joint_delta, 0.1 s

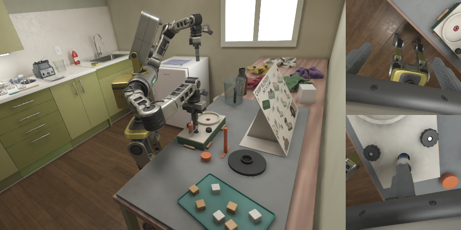R joints 94 63 -85 126 -83 96 4, 347 -231 1066, 0 0 -100, 86 -50 0, 0. L joints 151 30 -118 90 -40 99 -129, 376 145 1311, 0 0 -100, 0 -100 0, 110. Torso joints 476. Base. Camera 383 -1108 1589, -15 87 -47, 99 10 -12

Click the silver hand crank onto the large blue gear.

R492501496500491493498500 L499499500498500500499500 B500500500
